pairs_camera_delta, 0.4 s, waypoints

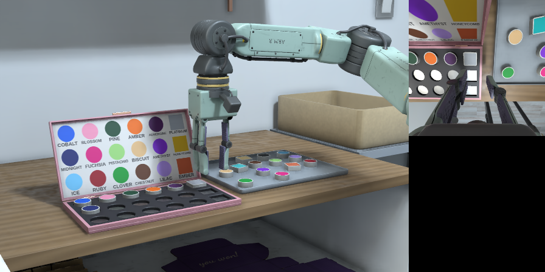R 16 52 1128, 0 98 20, 87 -10 48, 39. Base. Camera 345, -1 -98 -20

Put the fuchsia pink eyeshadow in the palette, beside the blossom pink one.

position x=+139 y=-10 z=+84 rotation rx=-0.1 ry=+0.1 rz=-0.5 | base forward=+0 left=+0 turn_left=+0.0
